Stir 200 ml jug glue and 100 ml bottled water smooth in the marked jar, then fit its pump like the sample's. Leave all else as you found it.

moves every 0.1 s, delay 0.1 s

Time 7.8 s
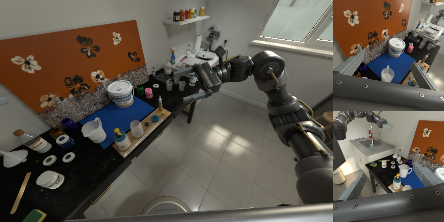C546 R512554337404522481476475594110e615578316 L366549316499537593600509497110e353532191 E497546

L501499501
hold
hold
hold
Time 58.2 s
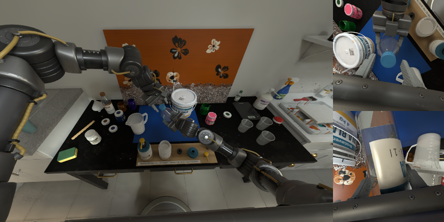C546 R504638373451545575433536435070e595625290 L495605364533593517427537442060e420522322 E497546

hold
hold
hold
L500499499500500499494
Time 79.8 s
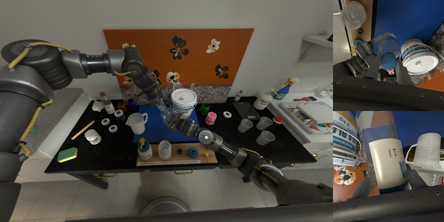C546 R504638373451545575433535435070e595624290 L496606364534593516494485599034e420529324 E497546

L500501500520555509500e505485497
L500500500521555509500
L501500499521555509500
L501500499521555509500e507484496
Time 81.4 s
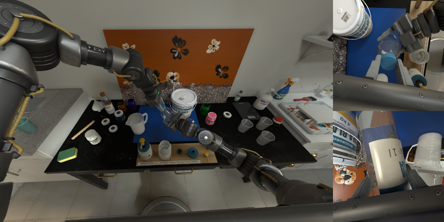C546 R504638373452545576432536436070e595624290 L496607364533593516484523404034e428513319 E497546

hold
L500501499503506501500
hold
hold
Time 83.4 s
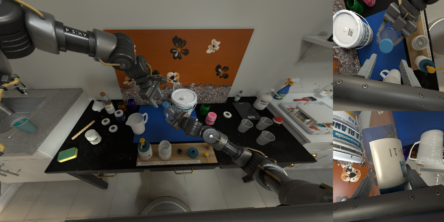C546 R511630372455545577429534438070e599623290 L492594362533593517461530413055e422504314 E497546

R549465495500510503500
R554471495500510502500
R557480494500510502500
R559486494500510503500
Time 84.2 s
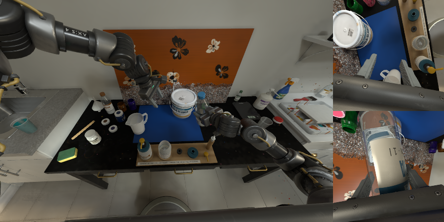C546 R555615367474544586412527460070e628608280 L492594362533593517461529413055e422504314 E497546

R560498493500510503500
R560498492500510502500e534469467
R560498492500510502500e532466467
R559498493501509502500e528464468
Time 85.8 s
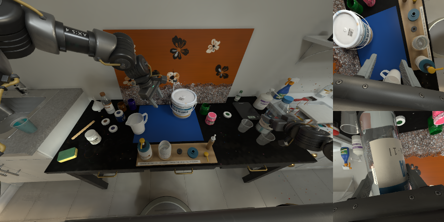C546 R652615356514541590401512510070e659539254 L492594362533593517461529413055e422504314 E497546

R560499491501510502500
R559500492502510502500
R560503492502511502500
R558507492502511502500
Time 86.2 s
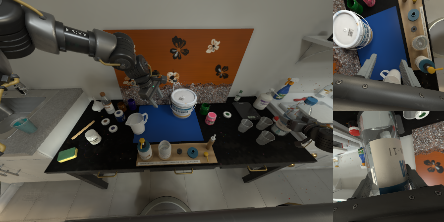C546 R676615353524540588403508523070e659536254 L492594362533593517461530413055e422504314 E497546

R557513491501511502500
R555519491502511502500
R551527492502511502500
R545535493502511502500
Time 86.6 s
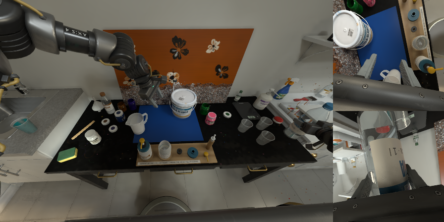C546 R699622350536539585407504537070e660545251 L492594362533593517461530413055e422504314 E497546

R539541494502510502500
R535546493502510501500
R528546494501508501500
R519544496501506501500
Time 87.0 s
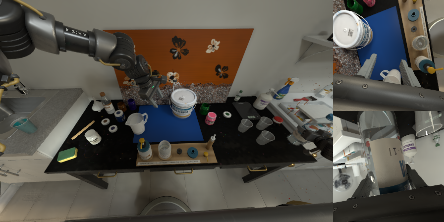C546 R715639347546537580413501550070e658571248 L491594362533593517461530413055e422504314 E497546

R509538499501504501500
R502532500
R499522500
R498514499
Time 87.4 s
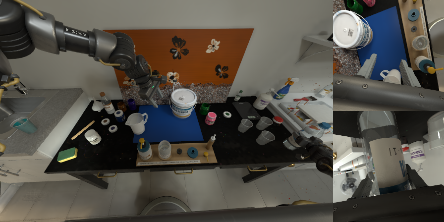C546 R720654347549538579415500553070e651590253 L491594362533593517461530413055e422504314 E497546

R498507500500500500540
hold
hold
hold
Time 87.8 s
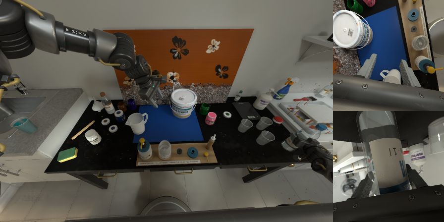C546 R720657347549537579415500553079e648595256 L492594362533593517461530413055e422504314 E497546

hold
hold
hold
hold
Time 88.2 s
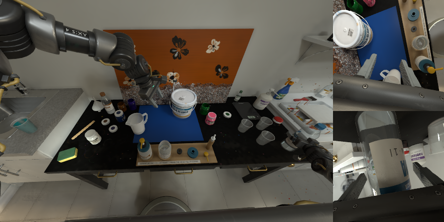C546 R719657347549538578415499553110e648595256 L492594362533593517461530413055e422504314 E497546

hold
hold
hold
hold
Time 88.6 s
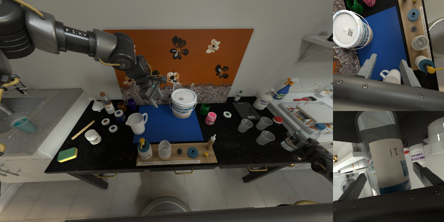C546 R719657347549538578415499553110e648595256 L492594362533593517461530413055e422504314 E497546

L499500500
hold
L499500501
hold
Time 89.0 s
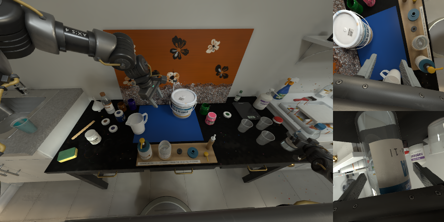C546 R719657347549538578415499553110e648595256 L491594362533593517461530413055e422504314 E497546

hold
hold
R495496491
R489491481
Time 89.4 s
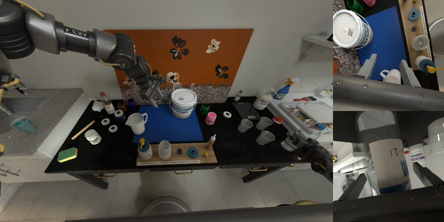C546 R719657347549538578415499553110e648595256 L491594362533593517461530413055e422504314 E497546

R482485469
R477481464499499499460
R470480468495497496460
R463480478490495493460
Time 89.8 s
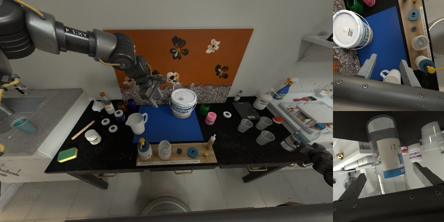C546 R712651335549538578415501553110e655582243 L491594363533593517461530413055e422504315 E497546

R456484496481490488460
R451486512473484483460
R450487522470480481472
R450488524469477481500
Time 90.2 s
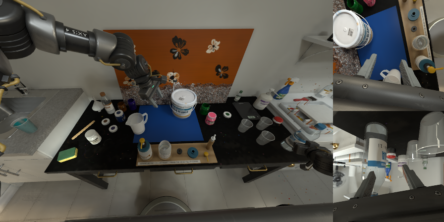C546 R694645334545551573411530535057e661558247 L491594362533593517461530413055e422504314 E497546

R449488521469475482500
R449487518470474483500
R456489511475477486500
R465492506480481490500
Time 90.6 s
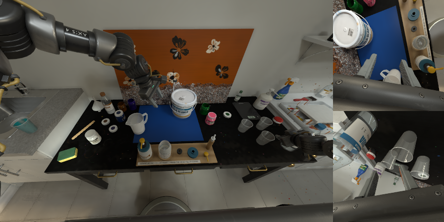C546 R673640342537569562418556487050e660547253 L491594362533593517461530413055e422504315 E497546

R472494502484483493500
R472493500484483493500e499544489
R466492496483479492500e495541500
R457491495480475492500e493539513
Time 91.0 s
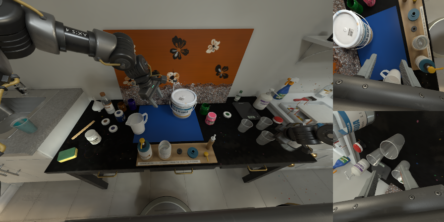C546 R661637343531579553432558454050e660558250 L491594363533593517461530413055e422504315 E497546

R458491492481475492500e492530520
R462491492484477494500
R468494489486480496500
R471494490487482497500e495501522
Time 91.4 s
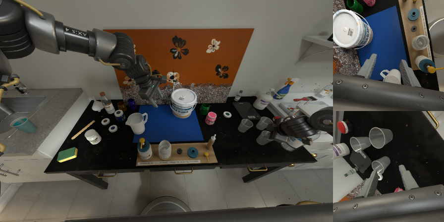C546 R646633340523587543459549423050e658570255 L491594362533593517461529413055e422504314 E497546

R473495490488483497500e497487523
R476494491490484498500e500476518
R478495491491485499500e500475515
R478495491491486499500e499476516
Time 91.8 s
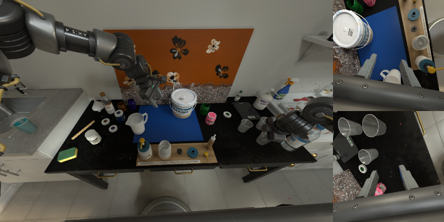C546 R635631336518592534481537409050e656567264 L491594362533593517461530413055e422504314 E497546

R478495492492486499500e498479516
R477494491491484499500e498477516
R476494491491483499500e497480516
R483495494494488500500e496485513
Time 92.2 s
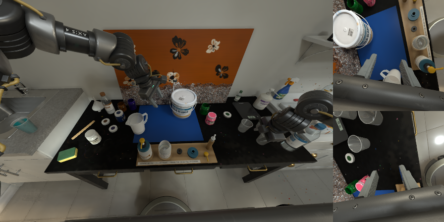C546 R626629333513596526502526404050e656558270 L491594362533593517461530413055e422504314 E497546

R492498497497495500500
hold
hold
hold
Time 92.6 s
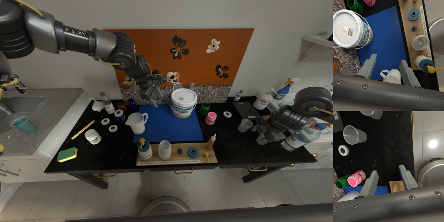C546 R623628332511597523509522403050e655554273 L491594362533593517461530413055e422504314 E497546

hold
hold
R499500501
hold
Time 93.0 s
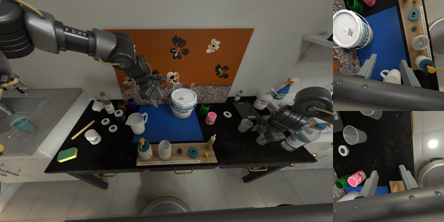C546 R623628332511597523509522403050e655554273 L491594362533593517461530413055e422504314 E497546

hold
hold
B500500501
B499500505
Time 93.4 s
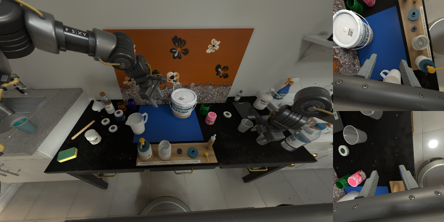C546 R622628332511597523509522403050e655554273 L491594362533593517461530413055e422504314 E497546

B498500512
B497500519
B496500525
R498499500 L498500499 B495500531
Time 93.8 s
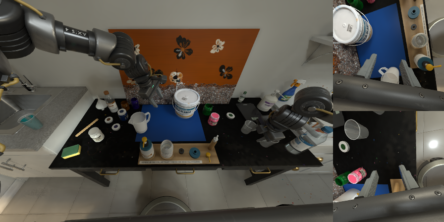C546 R622628332511597523509522403050e655554272 L491594362533593517461529413055e423504315 E497546

B494500537
B492500543
L499499500 B491500549
R499499500 B491500554
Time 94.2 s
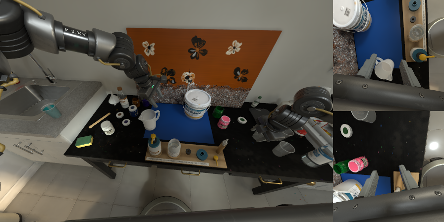C546 R622628332511597523509522403050e656554271 L491594362533593517461529413055e423504316 E497546

B491499559
R499500501 L499500500 B489499564
B488499568
L499500499 B488499571
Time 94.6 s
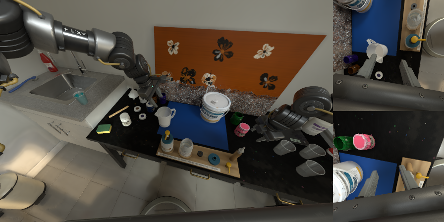C546 R622628332511597523509522403050e655554273 L491594362533593517461529413055e422504314 E497546

B487499576
L499500499 B487499579
B486499582
R499499500500499500500 B486499584
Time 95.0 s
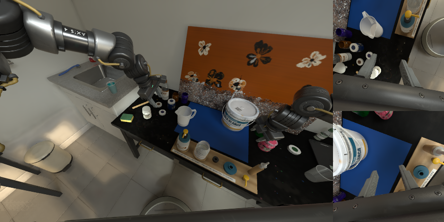C546 R622628332511597523509522403050e656554270 L491594362533593517461530413055e424504317 E497546

B485499585
B485499587
B485499589
B486499589
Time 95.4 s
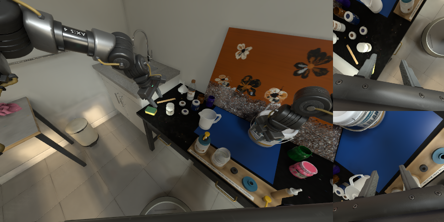C546 R622628332511597523510522403050e656554269 L491594362533593517461530413055e425504317 E497546

R500500500 B485499589
B485498588
B485499587
B486499584
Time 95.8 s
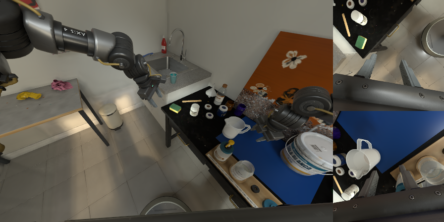C546 R622628332511597523510522403050e656554269 L491594362533593517461529413055e425504317 E497546

B486499583
B486499582
B487499578
B487499575
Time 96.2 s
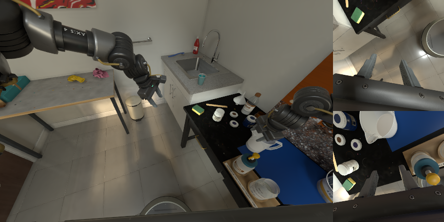C546 R622628332511597523510522403050e656554270 L491594362533593517461530413055e424504317 E497546

B488499571
B488499568
B490499562
B490499558
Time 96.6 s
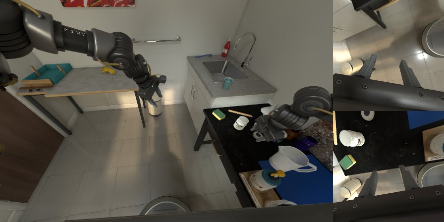C546 R622628332511597523510522403050e656554271 L491594362533593517461530413055e424504317 E497546

R501500499 B491499552
L501500500 B492499547
B493499540
B494499534
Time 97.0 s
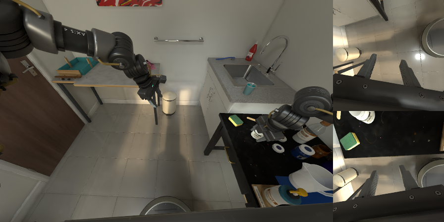C546 R622628332511597523510522403050e656554272 L491594362533593517461530413055e423504316 E497546

L501500500 B495499529
R501500500500501500500 B497499523
B498499516
R501500499 L501500501 B498499510
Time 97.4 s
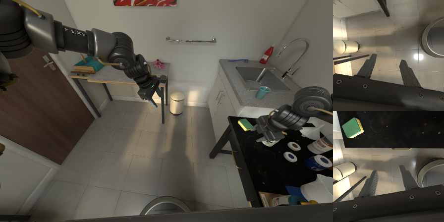C546 R622628332511597523509522403050e655554273 L491594362533593517461530413055e422504315 E497546

B500499503
B505499497
B512499492
B519499489
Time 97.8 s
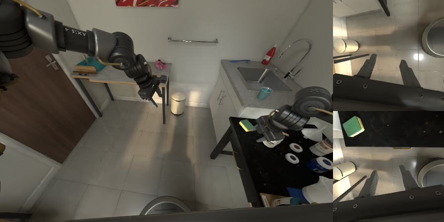C546 R623628332511597524509523403050e655554274 L491593363533593517461530413055e422504314 E497546

B526499486
B533499482
B539499478
L501500500 B546499473
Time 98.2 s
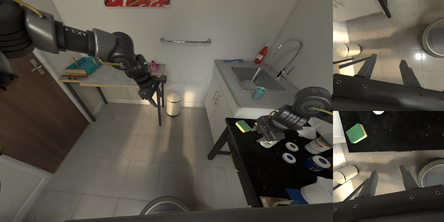C546 R623628332511597523509522403050e655554273 L491594363533593517461530413055e421504312 E497546

R501501500 B552498468
B556498464
B561498461
B566498458
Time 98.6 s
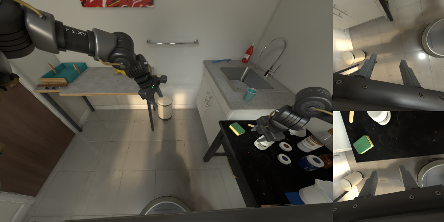C546 R623628332511597523509522403050e655554272 L492594362533593517461530413055e421504310 E497546

B568497455
B572497452
B574497452
L502500501 B575497451
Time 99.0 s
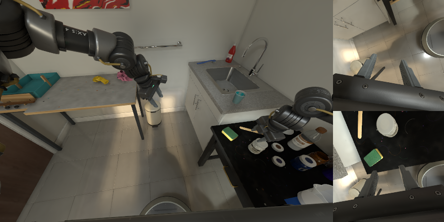C546 R623628332511597523509522403050e655554272 L492593362533593517461530413055e421504309 E497546

B574497449
B574497450
R501499498 B575497450
B573497450
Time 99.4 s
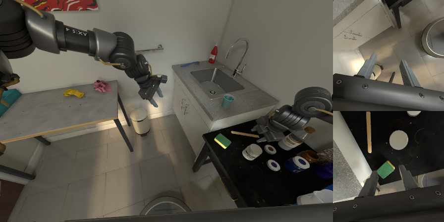C546 R623628332511597523509522403050e655554272 L492594362533593517461530413055e421504309 E497546

B570497451
B566497454
B563497458
B559497461
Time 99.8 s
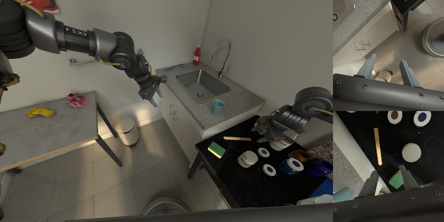C546 R623628331511597523509522403050e655554271 L492594362533593516461529413055e421504309 E497546

B553498465
L499499498 B548498468
B542498473
R500499499 B536499477
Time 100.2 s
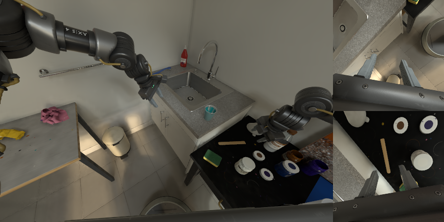C546 R623628331511597523509522403050e655554272 L492594362533593516461529413055e421504310 E497546

B529499483
R498499500 L499499498 B522499487
L498499498 B515499491
B507499497
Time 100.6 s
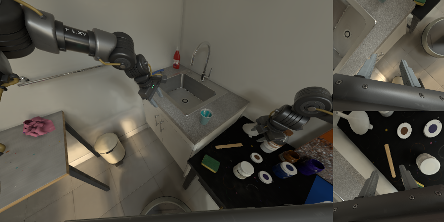C546 R622628332511597523509522403050e655554272 L491594362533593516461529413055e422504313 E497546

hold
hold
hold
hold
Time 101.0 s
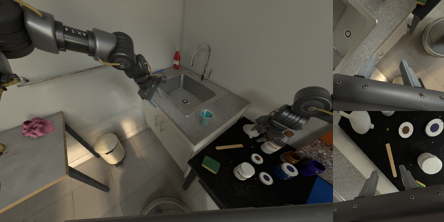C546 R622628332511597523509522403050e655554274 L491594362533593517461530413055e422504315 E497546

hold
hold
hold
hold
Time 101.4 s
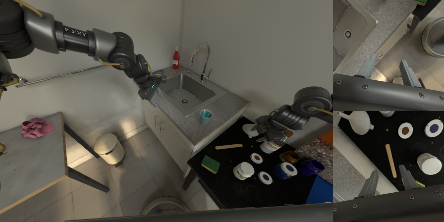C546 R622628332511597523509522403050e655554273 L491594362533593517461529413055e422504314 E497546

R503509503498500501500 B500500500
R507520508496499502500e499502504
R510532513494499504500e496506509
R512539516493499504500e493509515
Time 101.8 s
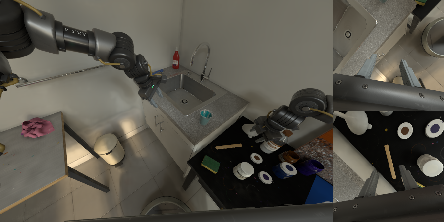C546 R624633334509598520509519402050e655555274 L491594362533593517461530413055e422504314 E497546

R514544517492499505500
R514543516492499505500
R514542516492499505500
R513541516492499504500
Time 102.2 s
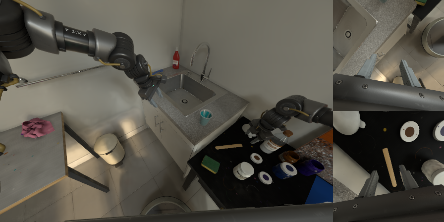C546 R630651341502600508509508401050e651560281 L491594362533593517461530413055e422504314 E497546

R512535514494499504500
R508526510496499503500
R504513505498499501500
hold
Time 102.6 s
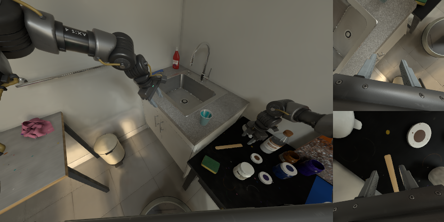C546 R634664345497600500511500401050e644566291 L491594362533593517461530413055e422504314 E497546

hold
hold
R500500500
hold
